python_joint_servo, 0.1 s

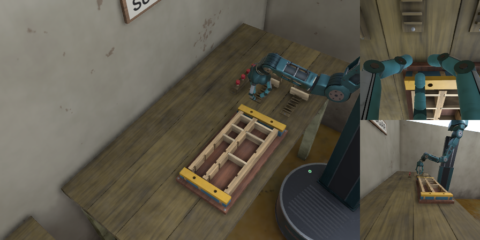R joints 66 17 87 -23 -72 -138, 229 -425 93, 4 1 -100, 28 96 2, 29, tips 0 -23 153, 20 12 153, -20 11 153. Torso joints 842. Base. Camera 1109 301 1260, -34 -55 -77, -80 60 -7
arm.servo_j([1.155, 0.289, 1.514, -0.410, -1.262, -2.413])
arm.gripper.move(0.029)
arm.move_thumb(0.000, -0.023, 0.153)
arm.move_index(0.020, 0.012, 0.153)
arm.move_middle(-0.020, 0.011, 0.153)
torso.move(0.842)
base.move(0.000, 0.000, 0.000)

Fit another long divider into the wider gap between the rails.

arm.servo_j([1.284, 0.286, 1.515, -0.357, -1.213, -2.530])
arm.gripper.move(0.030)
